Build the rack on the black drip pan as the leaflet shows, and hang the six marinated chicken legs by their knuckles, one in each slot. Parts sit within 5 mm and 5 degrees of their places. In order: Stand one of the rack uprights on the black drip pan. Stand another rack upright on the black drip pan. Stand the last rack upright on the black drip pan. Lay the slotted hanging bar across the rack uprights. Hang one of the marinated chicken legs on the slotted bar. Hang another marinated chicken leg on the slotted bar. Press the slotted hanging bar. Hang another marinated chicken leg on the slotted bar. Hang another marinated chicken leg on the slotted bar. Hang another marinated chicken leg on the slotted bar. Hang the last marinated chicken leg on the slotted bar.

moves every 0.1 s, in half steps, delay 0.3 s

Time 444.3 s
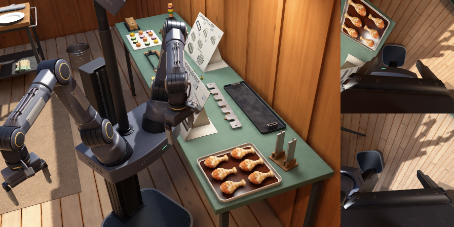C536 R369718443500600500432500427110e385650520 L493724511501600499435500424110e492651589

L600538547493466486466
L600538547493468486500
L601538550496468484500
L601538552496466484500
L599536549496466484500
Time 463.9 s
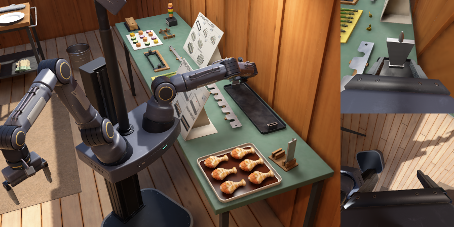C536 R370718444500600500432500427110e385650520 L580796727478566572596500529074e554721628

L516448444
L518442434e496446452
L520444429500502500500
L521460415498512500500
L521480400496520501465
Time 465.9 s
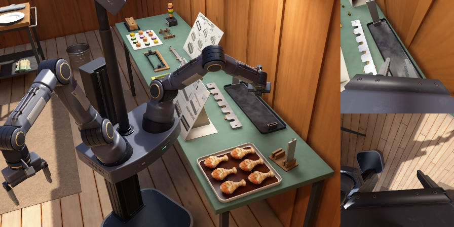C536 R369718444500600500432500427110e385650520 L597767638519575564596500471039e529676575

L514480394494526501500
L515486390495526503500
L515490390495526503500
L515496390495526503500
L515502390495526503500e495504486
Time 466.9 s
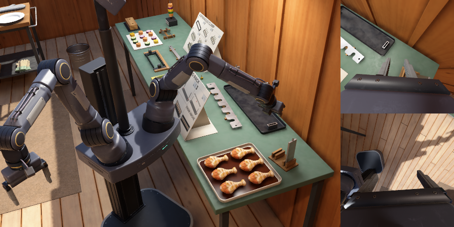C536 R369718444500600500432500427110e385650520 L605760580541581543572500431039e515671566

L519532406495522503500
L514528434495518503500
L510520459498512501500
L506510483
hold
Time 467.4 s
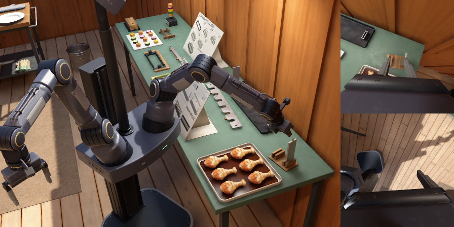C536 R369718444500600500432500427110e385650520 L609767552546583531556500417039e518679558

L500500502
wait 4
L501500504
hold
hold
hold
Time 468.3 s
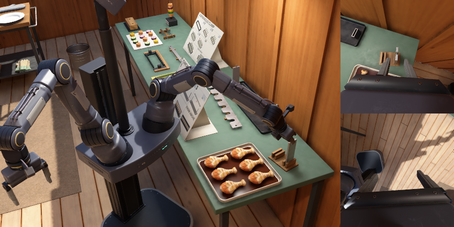C536 R369718444500600500432500427110e385650520 L610770546547584528551500414039e520682557

L503508505
L510518511
L519534515500502502500
L524544518
L528550521
L526548521
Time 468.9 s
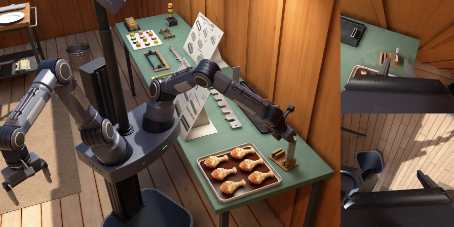C536 R369718444500600500432500427110e385650520 L612772547547584528551500414039e521684557

L520540517
L514526512498500500462
L509514506
hold
L500500502
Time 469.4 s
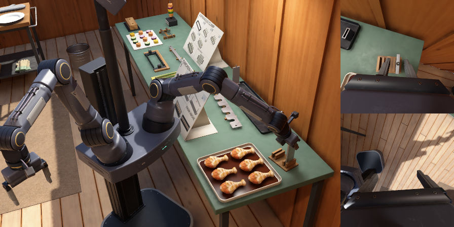C536 R369718444500600500432500427110e385650520 L618784552546584528551501414039e529692557

hold
hold
hold
hold
L500482502
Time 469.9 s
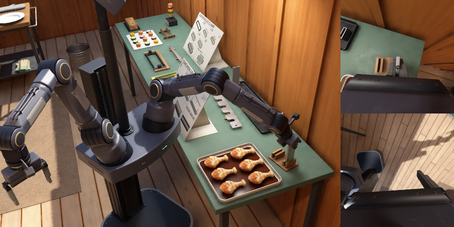C536 R369718444500600500432500427110e385650520 L619786552546584527551500414008e530694557

L500464502
L500436502
L499422506
L498428533500504498500
L496456567500508498500
L495478596500510500500
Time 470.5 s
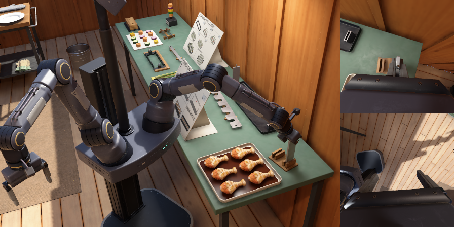C536 R369718444500600500432500427110e385650520 L620777552547584527551500414008e529690559

L492496605500508502500
L493504614500506500500
L492506609500508500500
L492508607500512500500
L491510611500514500500
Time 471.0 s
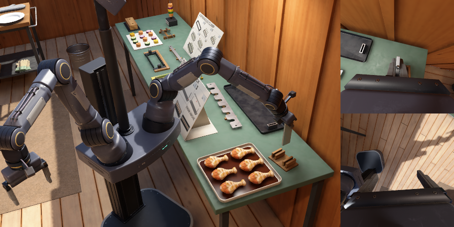C536 R369718444500600500432500427110e385650520 L619769573548584524545500411008e526677570

L493510612500512500500
L492510609500508500500
L492514607500508500500
L492514601500508500500
L493514577500508500500
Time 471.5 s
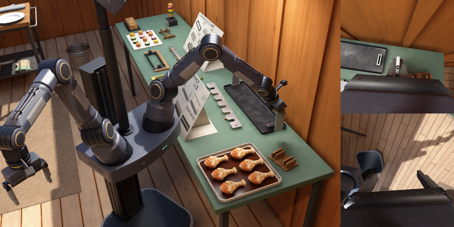C536 R369718444500600500432500427110e385650520 L617772601551584519535500407008e529671588

L497510547500506500500
L497504522500504500500
hold
L498498501
hold
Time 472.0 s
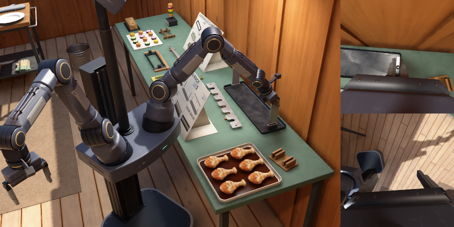C536 R369718444500600500432500427110e385650520 L616776621552584516529500404008e532670605

L498500501
L496506501
L496514501
L496518499
L498520501
L498526501
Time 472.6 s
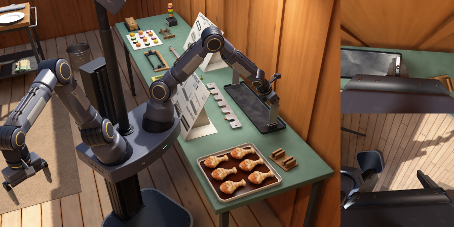C536 R370718444500600500432500427110e385650520 L616777621552584516529500404008e532671606

L498532501
L498530501
L498526501500500500528
L498514501
hold
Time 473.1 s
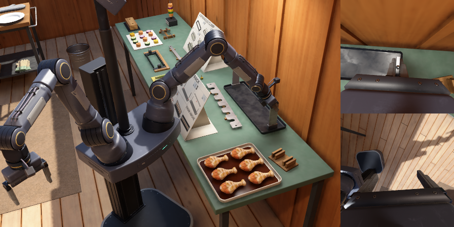C536 R370718444500600500432500427110e385650520 L616784621552584516529500404008e536674604

hold
hold
hold
hold
hold
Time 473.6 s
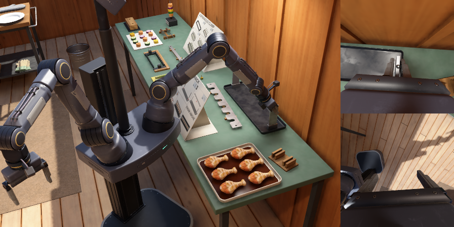C536 R369718444500600500432500427110e385650520 L616787621552584516529500404025e538677603

hold
hold
L498498500
hold
L498498500
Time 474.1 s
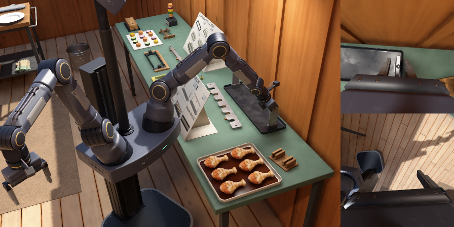C536 R369718444500600500432500427110e385650520 L616787621552584516529500404036e538677603

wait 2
L490486498
L481470495
L467446492
L457432489
L452424486500502502500
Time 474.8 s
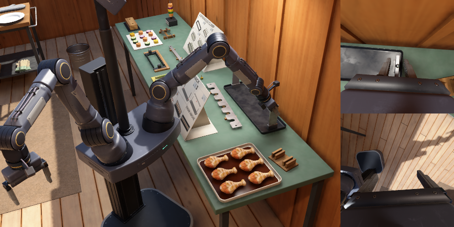C536 R370718444500600500432500427110e385650520 L615787621552584516529500404036e537676603

L451428492499506504500
L448450510498518508500
L445472530498530510540
L441484547499534512540
L438488553499534512540
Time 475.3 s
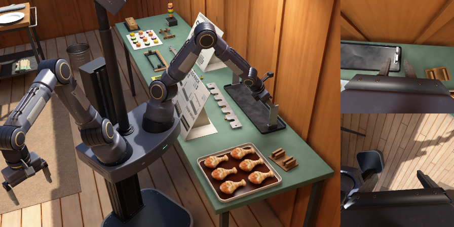C536 R369718444500600500432500427110e385650520 L605770618552584514527500404036e522663605

L435490556499536514540
L439494557501536513529
L440498557501538513500
L445502556501538513500
L451506556503538513500
